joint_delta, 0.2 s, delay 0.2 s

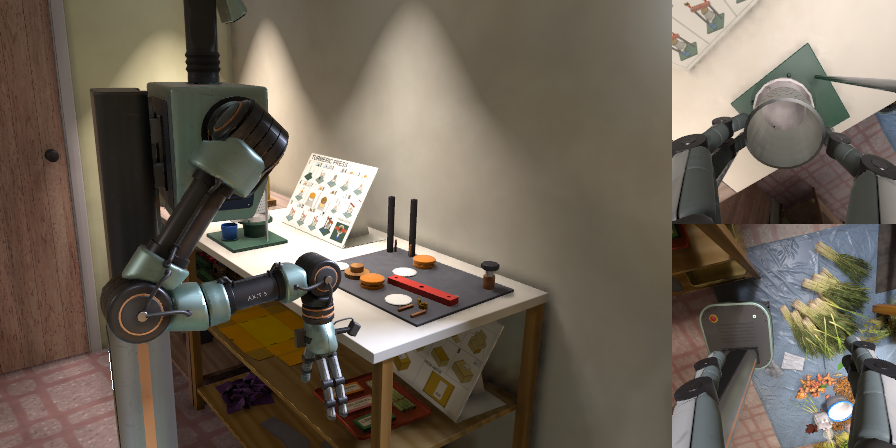R joints -45 6 140 1 -95 94, 185 -260 825, 0 -6 -100, 1 -100 6, 126, tips 0 -75 146, 12 74 147, -12 74 147. L joints 28 69 45 56 -96 19, 372 766 1002, 0 0 -100, -49 -87 0, 74, tips 0 47 145, 12 -45 147, -12 -44 147. Torso joints 759. Base. Camera -197 -1150 1426, 41 87 -27, 91 -42 1

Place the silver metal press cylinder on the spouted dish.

R500502500502501502500t500500500i500500500m500500500 L497491489496513495485t500485499i500511499m500511499 B500500500
